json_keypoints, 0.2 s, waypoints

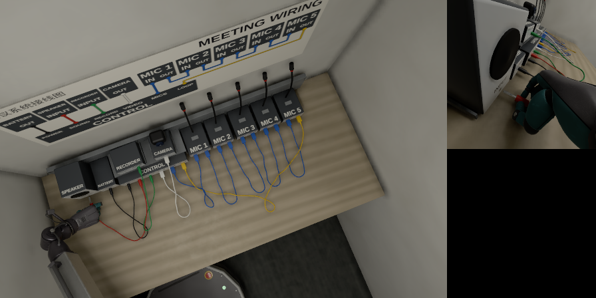R 739 98 12, 33 -1 -95, -3 -100 0, 0, tips 19 36 104, 19 58 103, 6 33 75, -8 29 70, -16 29 62. Base. Camera 497 -411 1404, 17 -7 -98, -42 -91 0
{"arm": {"points": [700.4, 99.1, 125.1, 739.7, 107.7, 11.6, 739.1, 87.7, 11.6], "thumb": [18.6, 36.4, 104.0], "index": [19.3, 58.0, 103.2], "middle": [6.5, 32.6, 75.0], "ring": [-8.0, 28.6, 70.0], "little": [-16.4, 29.3, 62.0]}, "base": [0.0, 0.0, 0.000]}

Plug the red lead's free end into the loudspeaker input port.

{"arm": {"points": [707.0, 99.1, 124.5, 747.3, 107.3, 11.3, 746.5, 86.7, 11.4], "thumb": [20.1, 53.8, 91.7], "index": [22.8, 41.6, 91.2], "middle": [6.4, 32.6, 75.4], "ring": [-8.2, 28.6, 67.9], "little": [-15.5, 29.5, 64.0]}, "base": [0.4, 0.3, 0.000]}
